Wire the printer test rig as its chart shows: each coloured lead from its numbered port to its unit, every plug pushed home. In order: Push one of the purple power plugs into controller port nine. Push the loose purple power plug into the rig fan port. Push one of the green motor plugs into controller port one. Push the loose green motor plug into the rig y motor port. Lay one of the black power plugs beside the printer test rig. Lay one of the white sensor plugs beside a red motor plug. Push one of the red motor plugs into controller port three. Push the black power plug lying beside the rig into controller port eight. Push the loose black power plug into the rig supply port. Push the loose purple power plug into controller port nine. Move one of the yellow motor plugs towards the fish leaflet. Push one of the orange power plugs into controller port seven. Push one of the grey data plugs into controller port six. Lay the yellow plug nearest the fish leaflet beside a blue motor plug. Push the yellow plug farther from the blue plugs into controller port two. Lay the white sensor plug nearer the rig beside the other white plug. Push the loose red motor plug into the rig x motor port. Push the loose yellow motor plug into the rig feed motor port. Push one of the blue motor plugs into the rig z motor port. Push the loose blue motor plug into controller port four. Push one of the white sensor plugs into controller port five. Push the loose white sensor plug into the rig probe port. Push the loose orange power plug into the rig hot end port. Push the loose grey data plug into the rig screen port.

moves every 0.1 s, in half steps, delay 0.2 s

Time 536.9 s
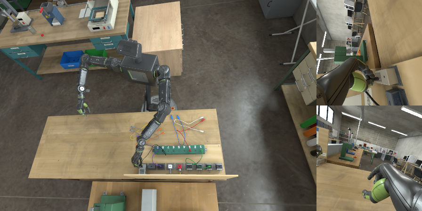C563 R292816397532579447475453415020t515522625i515572625m506544574r490540566l479539559e288779518 L411845292529579446587501549000t514461624i525448625m507446625r490457556l478458551e467783384

hold
L501496504502500500500
hold
L504498503
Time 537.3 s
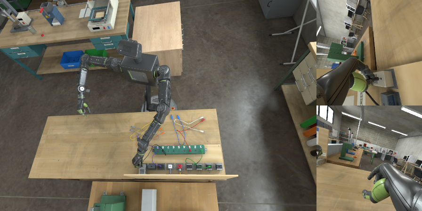C563 R292816397532579447475453415020t515522625i515572625m506544574r490540566l479539559e288779518 L411847292522588457587502548000t514461624i525448625m507446625r490457556l478458551e464786384

hold
hold
L501500504498500500500
hold
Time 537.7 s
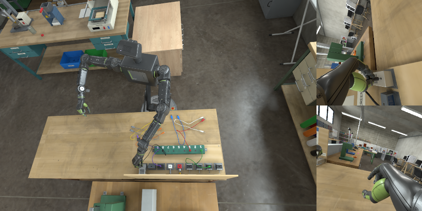C563 R292816397532579447475453415020t515522625i515572625m506544574r490540566l479539559e288779518 L411847292522588458587502549000t514461624i525448625m507446625r490457556l478458551e464787384

L503502505
L504506503
L505510503
L505510505
